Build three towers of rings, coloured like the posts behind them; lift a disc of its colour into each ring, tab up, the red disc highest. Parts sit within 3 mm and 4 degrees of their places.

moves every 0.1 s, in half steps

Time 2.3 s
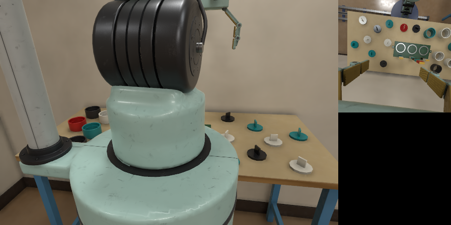C523 R546528493500600500402500519176e518364411

hold
B500500506
B500500520
B500500538
B500500553
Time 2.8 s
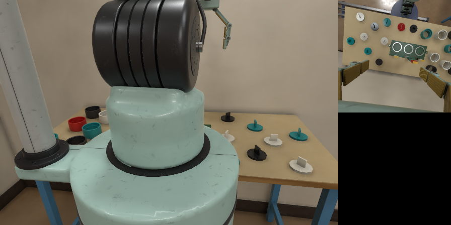C523 R534528497500600500401500511176e514364412

B500500559
B500500557
B500500548
B500500532
hold
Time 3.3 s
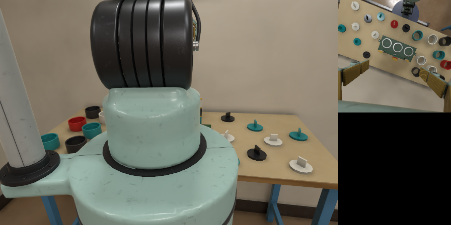C523 R504528501501600500400501494176e498364415

hold
hold
hold
hold
R489502496500500500460
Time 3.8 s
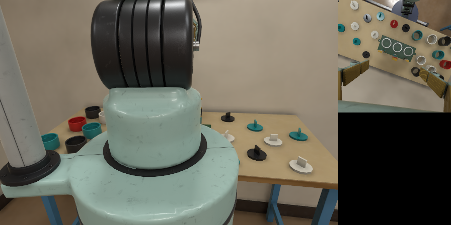C523 R505528501500600500400500495176e498364415

R476504488500500500460
R454508477500502500460
R436510468500502500460
R418514458500504500460
R410514456500506500462
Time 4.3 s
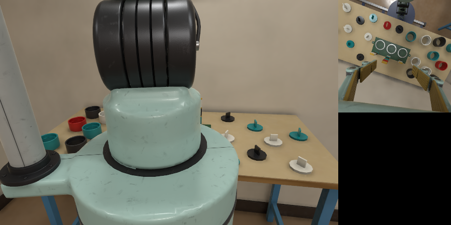C523 R489531493501600500400501498126e491362411

R407514452500506502500
R407516452498506502500
R407514452498506502500
R406514454499504504500
R405514453499504504500
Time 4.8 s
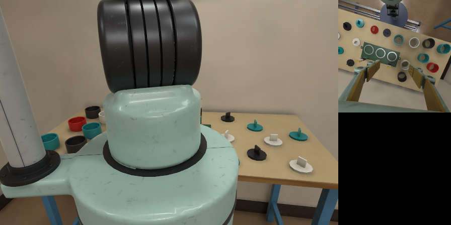C523 R464535480502600501400502503110e479360406

R408512454499506504500
R405514453497506505500
R405512453497506505500
R406512454497506505500
R405512453499506506500
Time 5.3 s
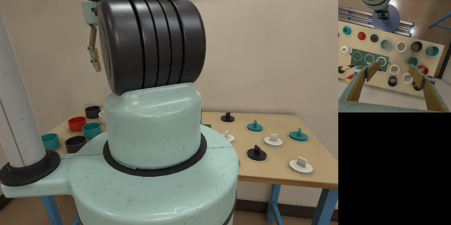C523 R438539468503600501400503509110e466360402

R407512452499506506500
R407514452497506505500
R406518454497506505500
R406520454
R408524454497504507500
